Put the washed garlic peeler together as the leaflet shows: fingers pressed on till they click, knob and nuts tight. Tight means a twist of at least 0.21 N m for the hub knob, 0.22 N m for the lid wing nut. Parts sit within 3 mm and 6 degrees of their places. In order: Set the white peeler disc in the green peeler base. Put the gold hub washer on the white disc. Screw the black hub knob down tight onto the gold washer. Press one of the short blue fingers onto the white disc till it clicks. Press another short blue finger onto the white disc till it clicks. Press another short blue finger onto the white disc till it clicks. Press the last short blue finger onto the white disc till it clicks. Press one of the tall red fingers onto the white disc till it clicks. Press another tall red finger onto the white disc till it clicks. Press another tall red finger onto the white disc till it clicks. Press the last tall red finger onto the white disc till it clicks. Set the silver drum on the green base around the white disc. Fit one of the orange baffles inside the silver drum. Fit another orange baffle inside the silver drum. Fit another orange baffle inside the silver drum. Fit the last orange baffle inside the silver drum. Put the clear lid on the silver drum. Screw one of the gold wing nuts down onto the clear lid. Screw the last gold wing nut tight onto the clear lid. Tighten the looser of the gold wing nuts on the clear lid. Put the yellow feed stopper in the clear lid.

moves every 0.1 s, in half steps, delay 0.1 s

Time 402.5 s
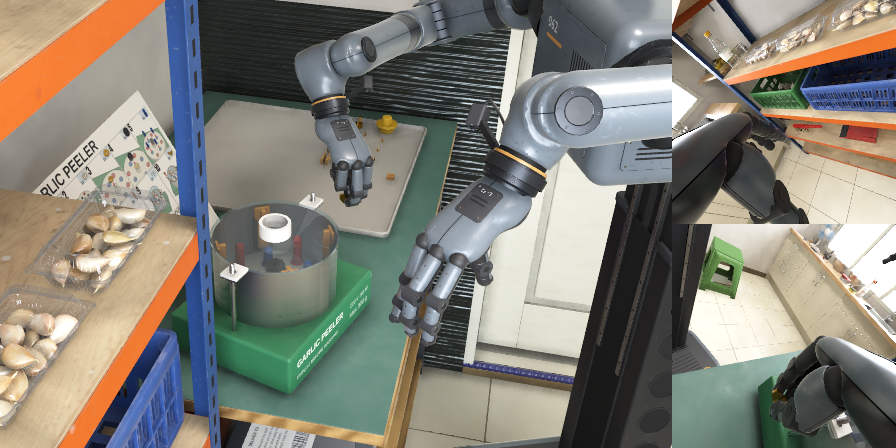C532 R510692579500600500537500407006t517534623i524555624m506557625r486543557e553647670 L533640440500600501577500564096t517513622i529394623m506393625r482393621e640579452

R463450473500574500500
R463460473500574500500
R463468473500574502500
R465474474500570502500
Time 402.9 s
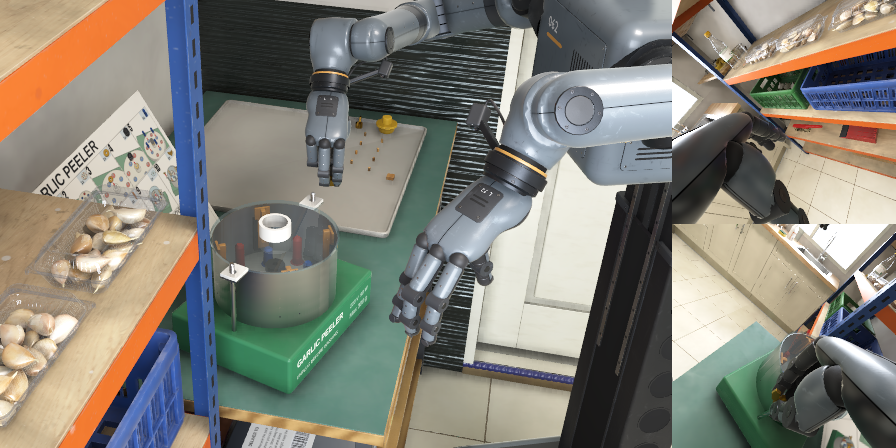C532 R502680573501600501481501402006t517534623i524555624m506557625r486543557e552645671 L533640440500600501577500564096t517513622i529394623m506393625r482393621e640579452

R472486477500556502500
R481498485500538502500
R491504494500520500500
R498506500t502521492i499491496
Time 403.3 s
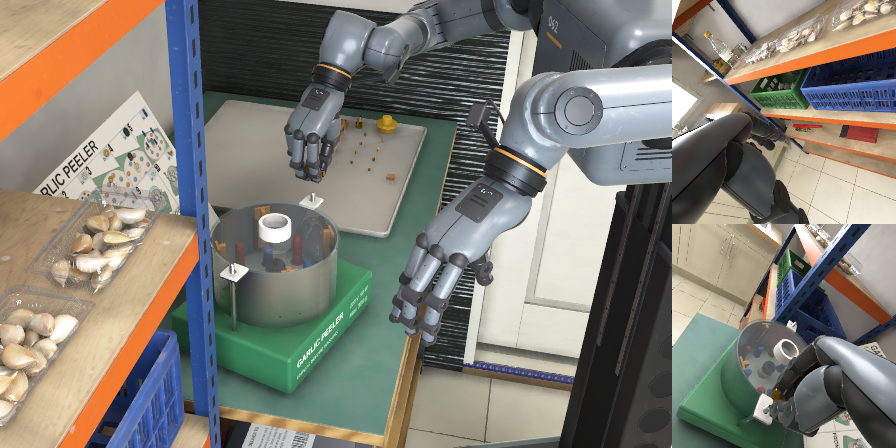C532 R495677569500600500441500419006t517534623i524555624m506557625r486543557e550650666 L533640440500600501577500564096t517513622i529394623m506393625r482393621e640579452

Rt501516495i500493498m500489495
R500502500
hold
Rt501517494
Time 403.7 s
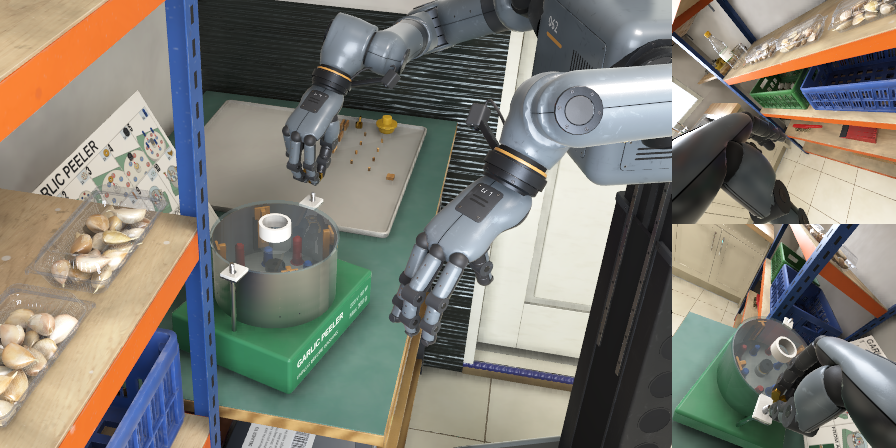C532 R495677569500600500440500420006t517533623i524555624m506557625r486543557e550650666 L533640441500600501577500564096t517513622i529394623m506393625r482393621e640579452

R500502500500500502500
R502510500497500503500
R504520499495500505500
R502522498495500505500
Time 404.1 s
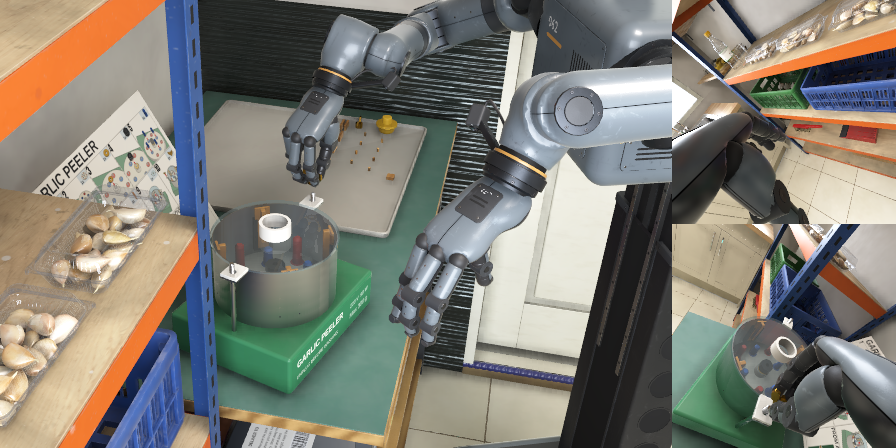C532 R495678568499600499440499420006t517533623i524555624m506557625r486543557e551651666 L533640440500600501577500564096t517513622i529394623m506393625r482393621e640579452

R502520498
R500514500
hold
R498502502
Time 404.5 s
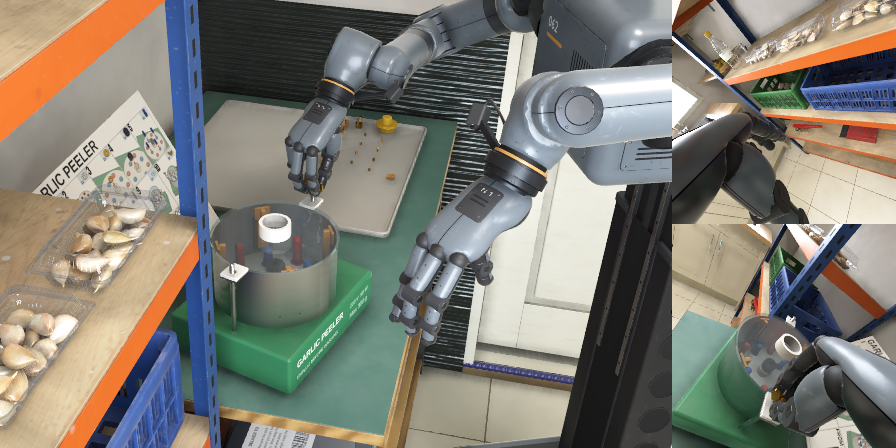C532 R496683568497600497440495420006t517533623i524555624m506557625r486543557e554653667 L533640440500600501577500564096t517513622i529394623m506393625r482393621e640579452

hold
R500502502
hold
R502500500
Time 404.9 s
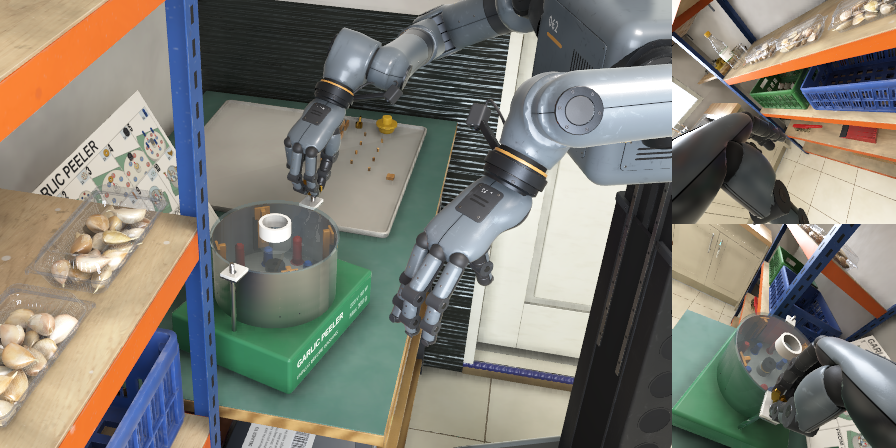C532 R495683568497600497440495420006t517533623i524555624m506557625r486543557e554653667 L533640440500600501577500564096t517513622i529394623m506393625r482393621e640579452

R504500501
R504500499
hold
R501500496
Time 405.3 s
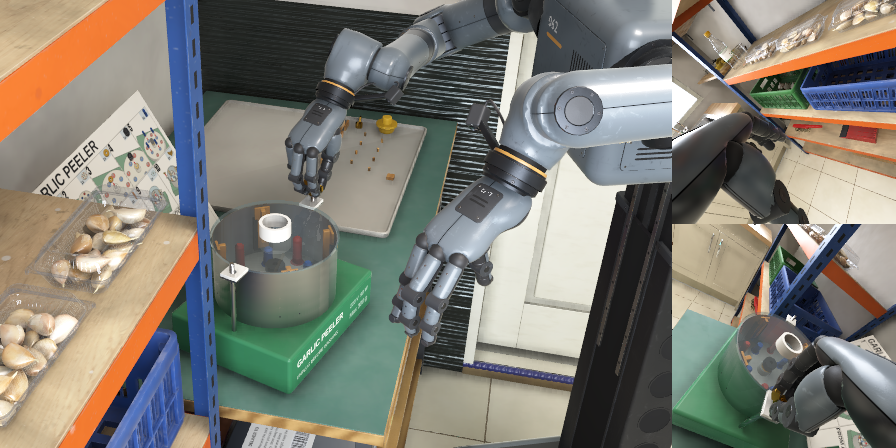C532 R496683568497600497440495420006t517533623i524555624m506557625r486543557e554653667 L533640440500600501577500564096t517513622i529394623m506393625r482393621e640579452

hold
R498500498
Rt502520493i499493497m500487494
R500500500t502518494m500488494
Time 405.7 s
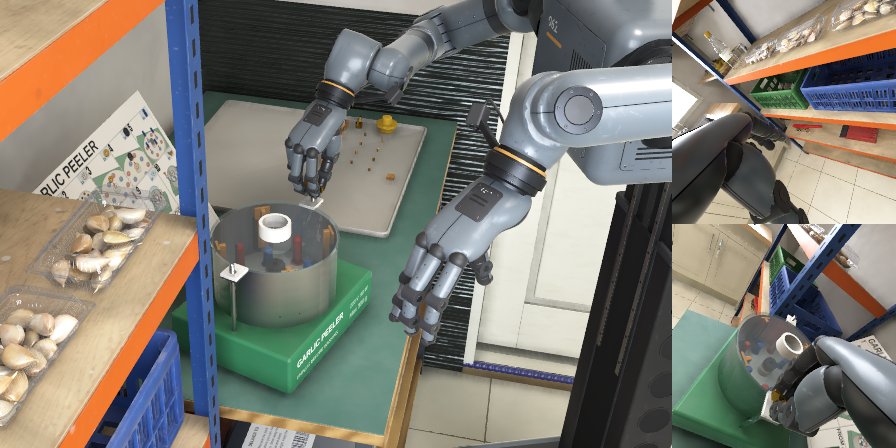C532 R496683568497600497440495420006t517533623i524555624m506557625r486543557e554653667 L533640441500600500577500564096t517513622i529394623m506393625r482393621e640579452

hold
R500502500t501517494i500494497
hold
Ri500494498
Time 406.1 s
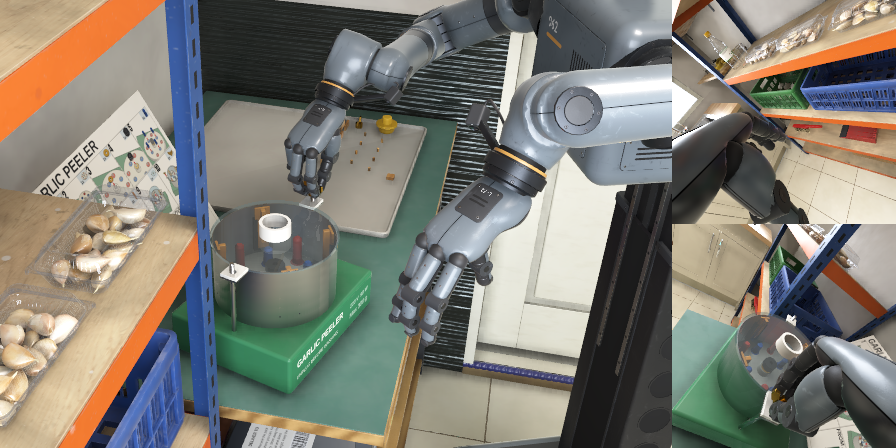C532 R495683568497600497440495420006t517533623i524555624m506557625r486543557e554653667 L533640441500600501577500564096t517513622i529394623m506393625r482393621e640579452

hold
hold
R500502500
R500506500
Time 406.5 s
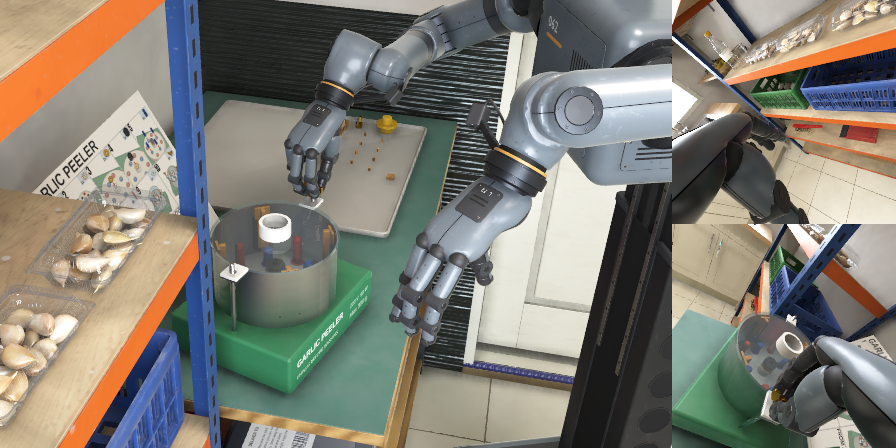C532 R495684568497600497440495420006t517533623i524555624m506557625r486543557e554653667 L533640440500600501577500564096t517513622i529394623m506393625r482393621e640579452

R500508500
R500508500
R500506500
R500506500500504500500
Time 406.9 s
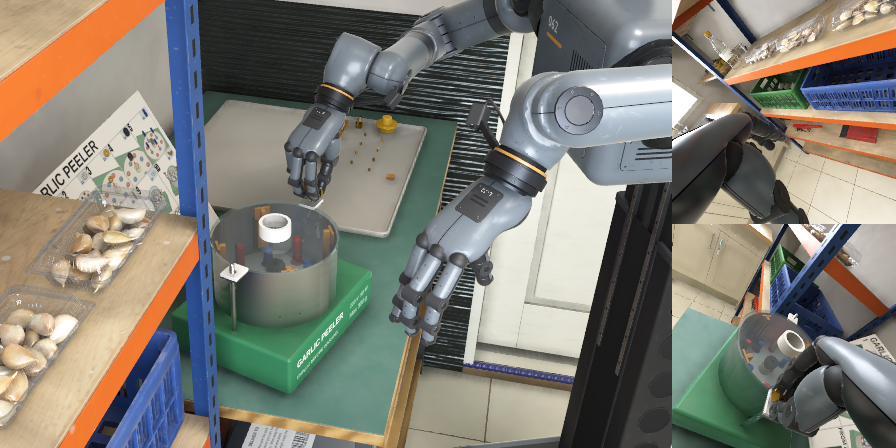C532 R495685568497600497440495420006t517533623i524555624m506557625r486543557e554653667 L533640441500600501577500564096t517513622i529394623m506393625r482393621e640579452

R498506498500530500500t502520493i500493497m500488493
R498506498500556500500t502522492i499492497m500486493
R496504499500566500500t502525490i499491496m500485492
R496504499500564500500i499492497
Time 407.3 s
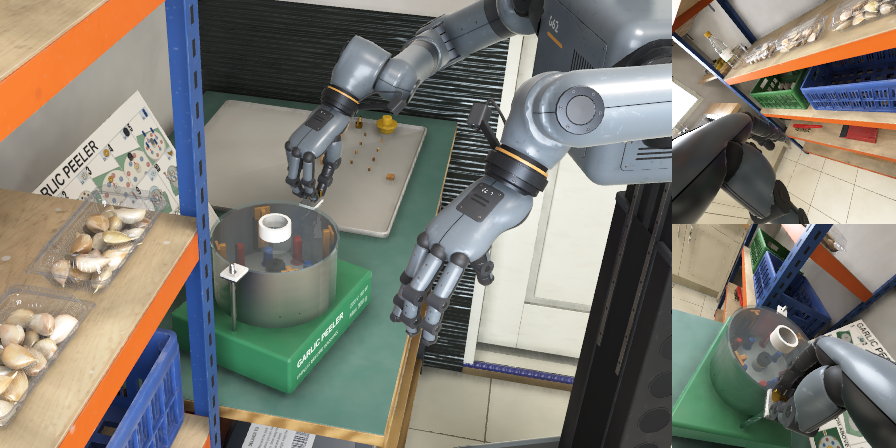C532 R495685568496600498421495439006t517533623i524554624m506557624r486543557e556661662 L533640441500600501577500564096t517513622i529394623m506393625r482393621e640579452

R498504500500542500500
hold
hold
Rt502519494i500494498m500489495
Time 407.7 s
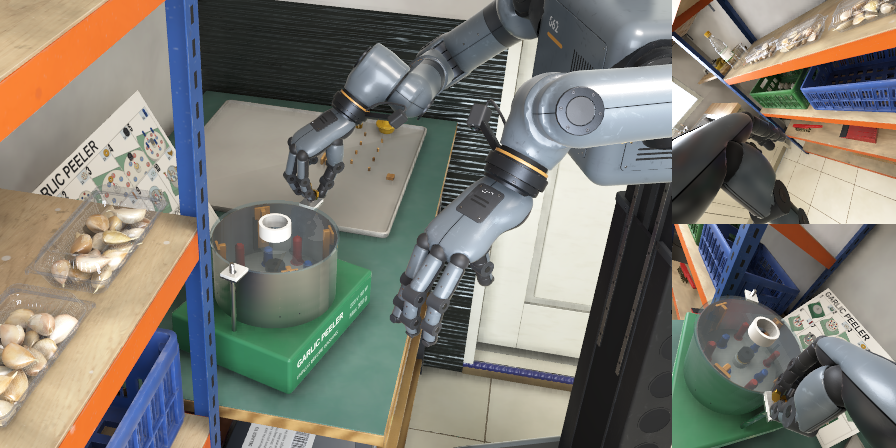C532 R495685568495600499408495461005t517533623i524553624m506557624r486543557e556664658 L533640440500600501577500564096t517513622i529394623m506393625r482393621e640579452

Rt501506498i500498499m500496498
R498502500t500499500i500501500m500501500
R498502500500500498500t500499500i500501500
R492498500501500494500t500499500i500502500m500502500
R486494499502500492500t500499500i500503500m500502500
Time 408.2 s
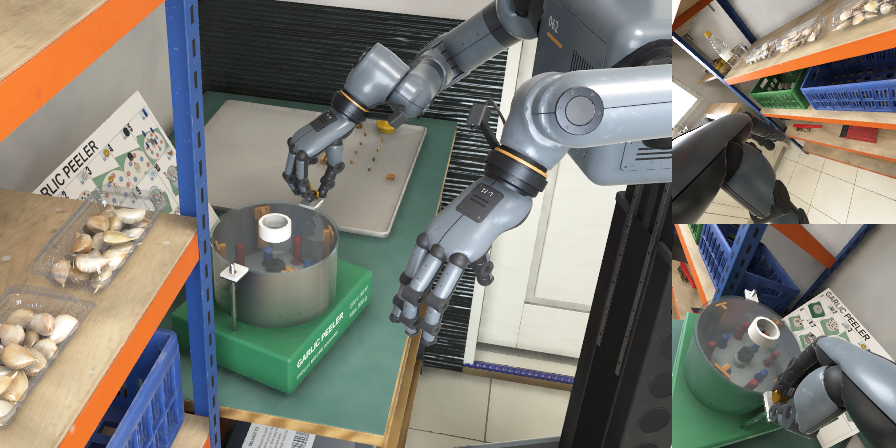C532 R495685568496600499408496460009t517531624i524555624m506559625r486543557e555664657 L533640440500600501577500564096t517513622i529394623m506393625r482393621e640579452

R488494489501500494500t500496499i501508500m500506500r500499501
R493496478t500492499i501514500m500511500r500499505
R490498471t500491499i501514501m500511500r500497507
R481500475r500498507
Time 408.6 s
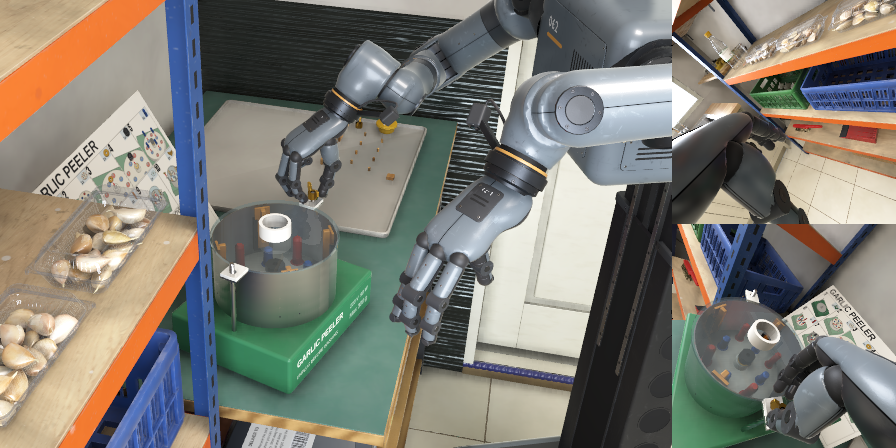C532 R493685565500600500408500460024t517523623i525563624m506565624r487542558e552664654 L533640441500600500577500564096t517513622i529394623m506393625r482393621e640579452

R475500484t500498500r500499505
R472500496t501503500
R472500506t501506500
R472500514t500508500
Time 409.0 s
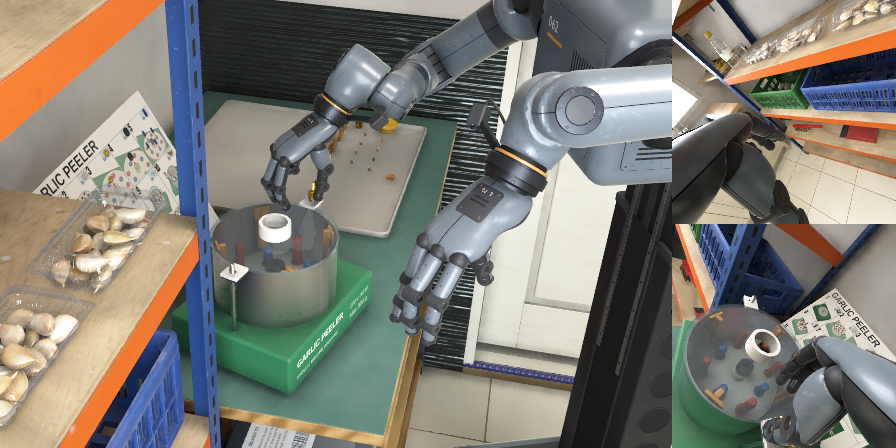C532 R489685562500600500408500460042t517513623i526572625m506572625r487540566e548664650 L533640440500600501577500564096t517513622i529394623m506393625r482393621e640579452

R478500526t498509500
R488502534502500500500t496508500
R502502535t496505500
R513500536t495503499 L499498504
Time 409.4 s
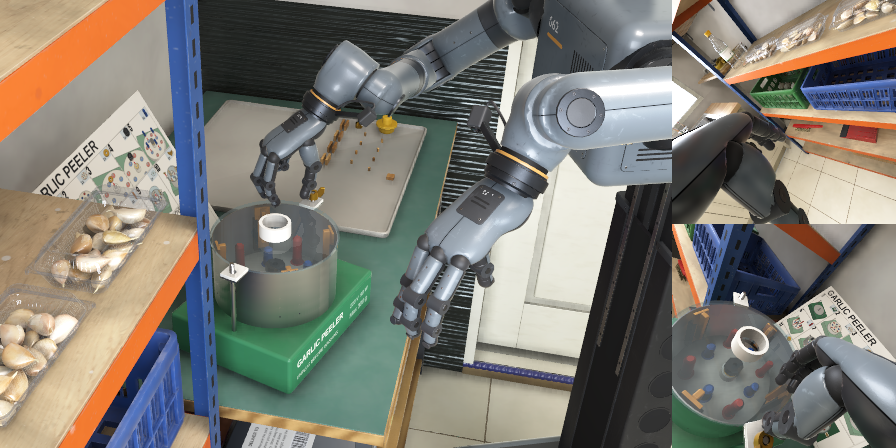C532 R485684565500600500408500461034t520522624i526572625m506572625r487540566e548663652 L533640440500600501577500564096t517513622i529394623m506393625r482393621e640579452

R521502527t494499500
R528502514t495495500
R533502501t497493501
R531502488t498492501
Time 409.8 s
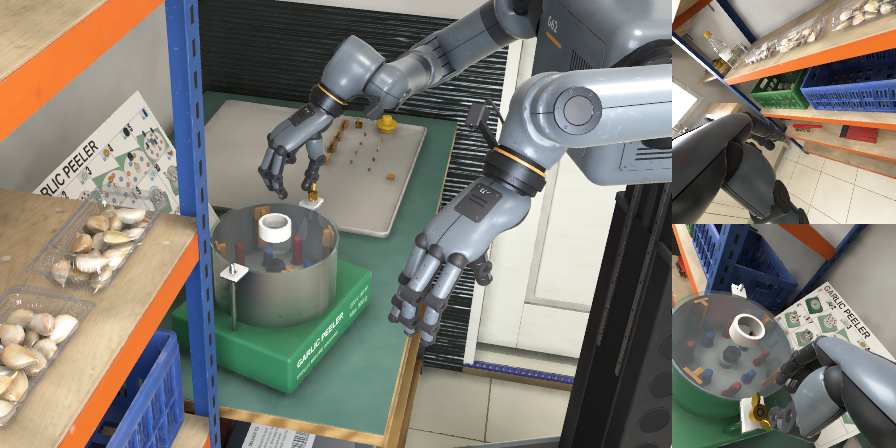C532 R488684571500600500408500461028t515528623i526572625m506572625r487540566e552662657 L532640441500600501577500564096t517513622i529394623m506393625r482393621e640579452

R524502477t500492501 L502500498
R513500470t502493500
R503500470t503495500
R492500472t504497500
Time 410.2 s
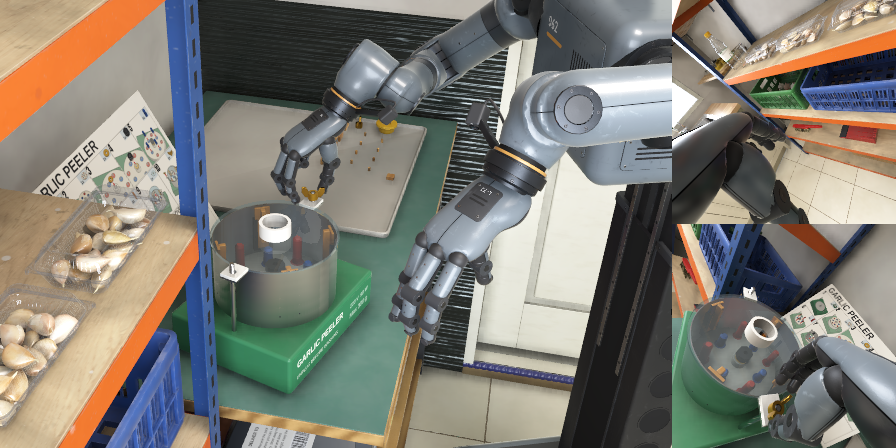C532 R493685567500600500408500460037t512519623i526572625m506572625r487540566e552664655 L533640441500600500577500564096t517513622i529394623m506393625r482393621e640579452

R480500477t505500500e480496481
R473500484t505503500e480492487
R470500495t504505500
R470500508t503507500
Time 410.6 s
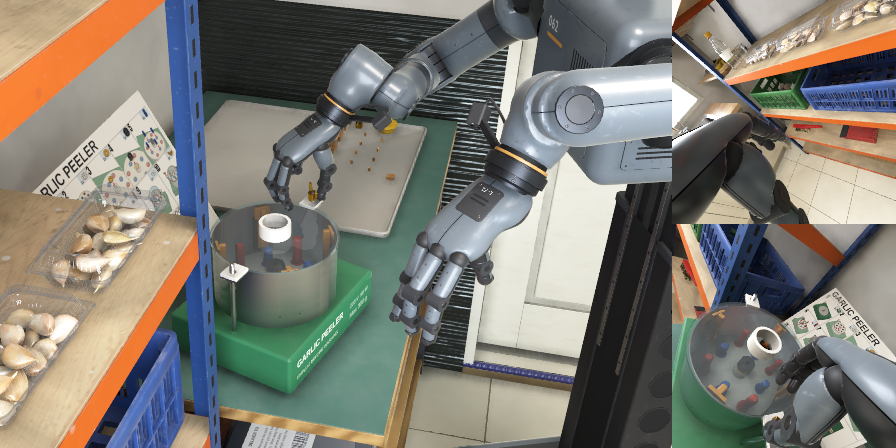C532 R489685562500600500408500460043t517513624i526572625m506572625r487540566e548663650 L533640441500600500577500564096t517513622i529394623m506393625r482393621e640579452

R475498519t501509500
R481500529t499509499
R492502535t496508499
R504502538t495504499 L497498505
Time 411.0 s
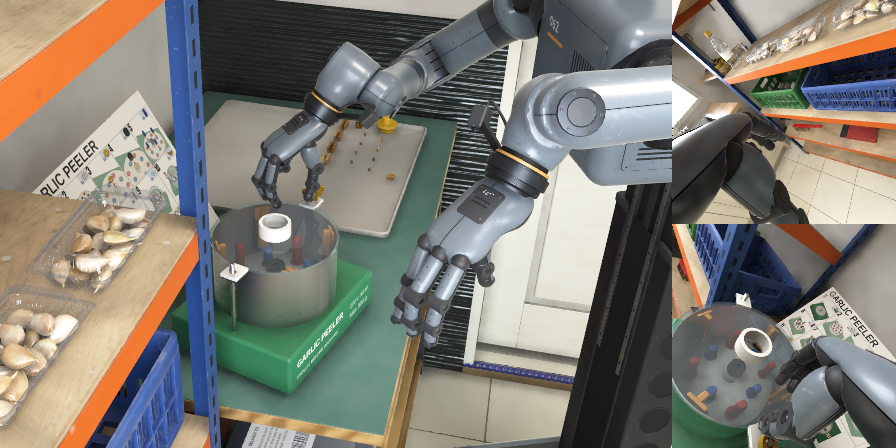C532 R485685565500600500408500460035t522521623i526572625m506572625r487540566e549662653 L533640440500600501577500564096t517513622i529394623m506393625r482393621e641579452

R513500532t493501500
R523502526t492497501
R530504513t493494501
R533504501t495491501
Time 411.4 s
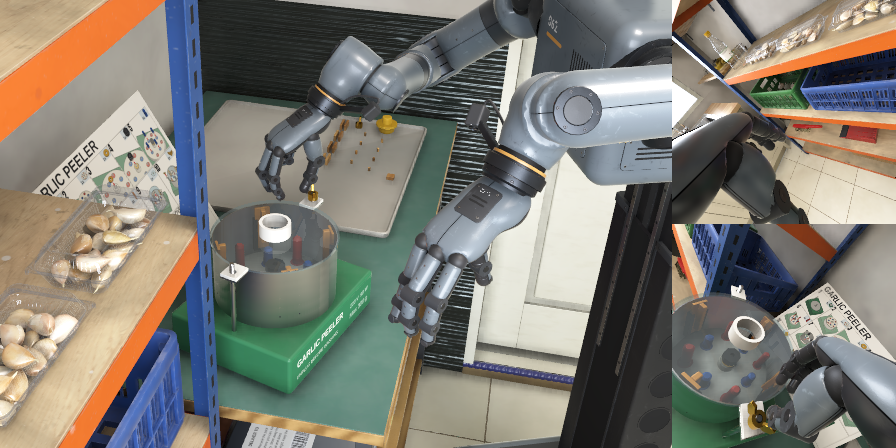C532 R487684570500600500408500461027t518528622i526572625m506572625r487540566e552662657 L532640440500600501577500564096t517513622i529394623m506393625r482393621e640579452

R530502486t498491501 L502500500
R522500474t501492501 L503500497
R509500469t502494501
R499500469t504496500
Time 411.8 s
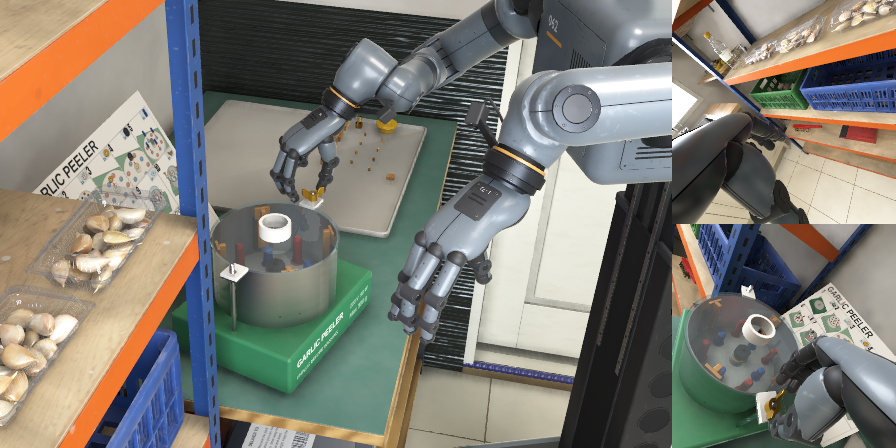C532 R493685568500600500408500461036t512520623i526572625m506572625r487540566e553663656 L532640441500600500577500564096t517513622i529394623m506393625r482393621e640579452

R488500473t505499500 L500500500
R480500479t505502500
R474500490t505504500
R469500499t504506500
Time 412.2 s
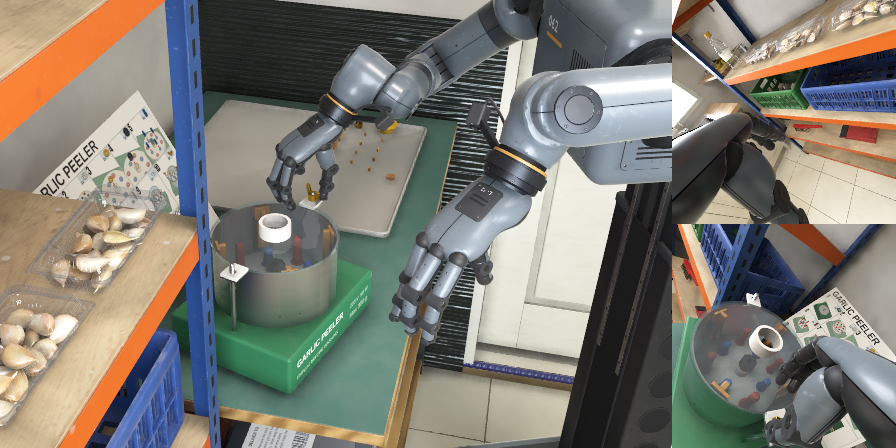C532 R490685562500600500408500460042t516514624i526572625m506572625r487540566e548664650 L533640441500600500577500564096t517513622i529394623m506393625r482393621e640579452

R471500510t502508500
R475500521t500509499
R485500530t498509499
R494502536t496507499
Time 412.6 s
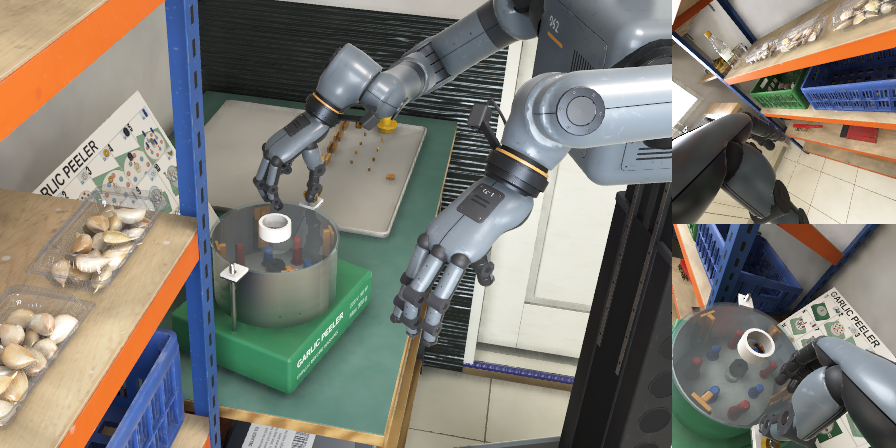C532 R485685564500600500408500460037t521519624i526572625m506572625r487540566e548663652 L533640440500600501577500564096t517513622i529394623m506393625r482393621e640579452

R506500536t495505499
R515502532t494502500 L499500504
R524502522t493497500
R530504511t494494501
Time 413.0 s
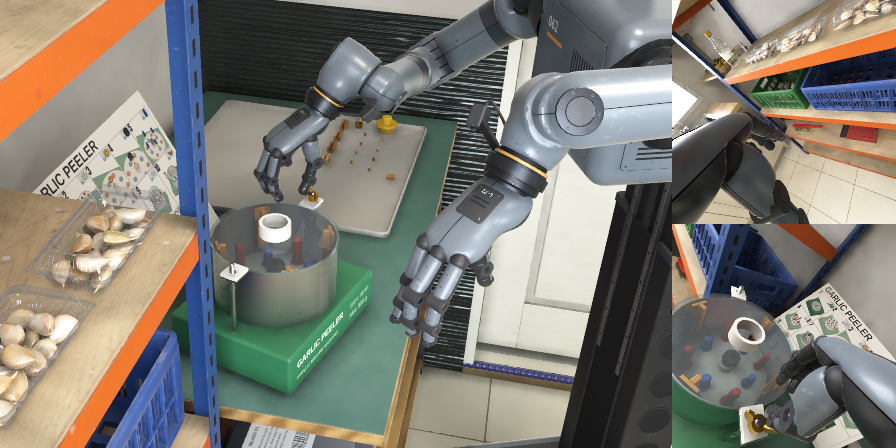C532 R486685569500600500408500460027t520528622i526572625m506572625r487540566e551662656 L533640440500600501577500564096t517513622i529394623m506393625r482393621e640579452

R532504495t496491501
R528502484t499490501e500502498
R520500474t501491501 L503500497
R509500469t503494501
